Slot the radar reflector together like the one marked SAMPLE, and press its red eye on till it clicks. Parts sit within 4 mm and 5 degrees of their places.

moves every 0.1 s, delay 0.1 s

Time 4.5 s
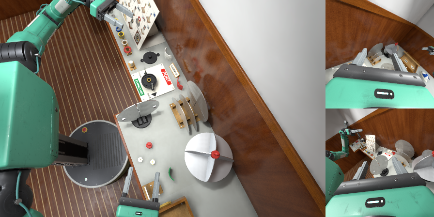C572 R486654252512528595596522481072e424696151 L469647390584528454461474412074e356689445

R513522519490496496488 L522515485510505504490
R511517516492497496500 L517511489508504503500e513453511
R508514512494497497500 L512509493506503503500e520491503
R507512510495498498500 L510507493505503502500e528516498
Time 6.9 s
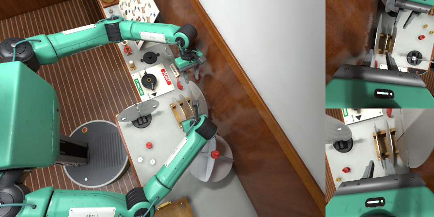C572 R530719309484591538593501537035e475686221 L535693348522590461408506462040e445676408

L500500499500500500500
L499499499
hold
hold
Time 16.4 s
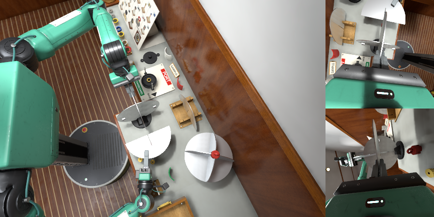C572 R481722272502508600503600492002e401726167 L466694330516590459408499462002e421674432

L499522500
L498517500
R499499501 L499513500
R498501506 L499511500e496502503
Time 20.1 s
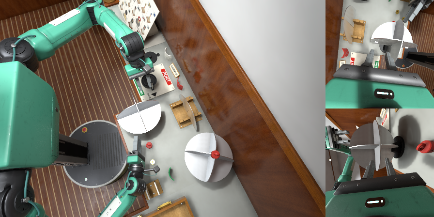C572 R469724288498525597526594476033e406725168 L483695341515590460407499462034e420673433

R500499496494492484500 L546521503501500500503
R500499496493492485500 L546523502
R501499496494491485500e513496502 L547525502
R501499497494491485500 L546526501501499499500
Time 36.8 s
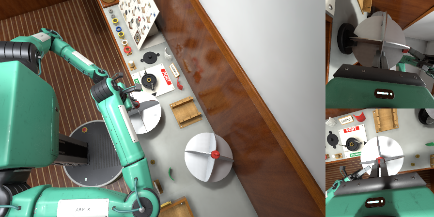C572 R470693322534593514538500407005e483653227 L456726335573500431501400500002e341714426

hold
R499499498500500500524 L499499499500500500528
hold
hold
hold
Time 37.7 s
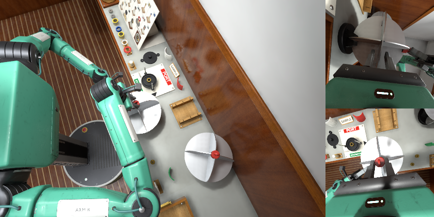C572 R470691322534593513538500407029e483652227 L455725336573502431502400499030e340712428

R497455489e498458490 L474489532506500507500
R500452481e496455482 L482479537504500505500
R503455476e495467478 L491471540502500502500
R504466479e494472479 L497468540
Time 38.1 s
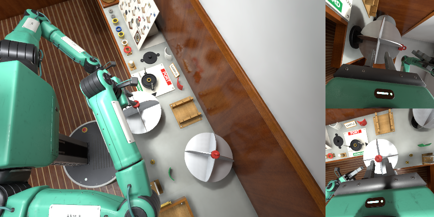C572 R470673318534593513538499407029e482637223 L446721350572513432510401491030e333691439

R503477486e494473483 L498470537
R501489493e496484491 L498477530
R499496498 L498484521
L500491511
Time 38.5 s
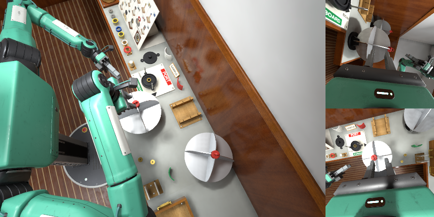C572 R471663312534593514538500408029e479627216 L445709365572515432511401491030e327673443

hold
hold
hold
hold
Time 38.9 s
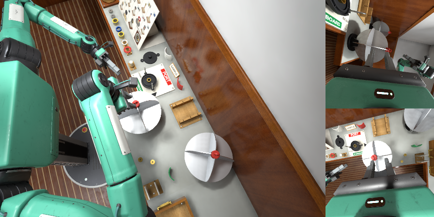C572 R471663312534593514538500407029e479627216 L446707368572514432511401491030e325672442

hold
hold
hold
hold
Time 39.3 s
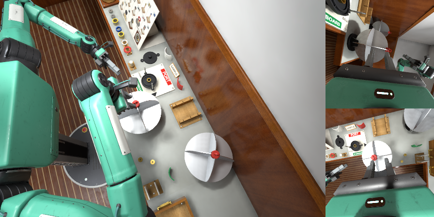C572 R471663312534593513538500407029e479627216 L446707368572514432511401491030e325672442

hold
hold
hold
hold
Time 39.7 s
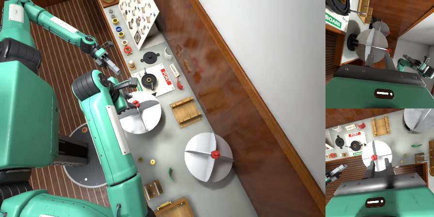C572 R471663312534593514538500407029e479627216 L446707368572514432511401491030e325672442

done
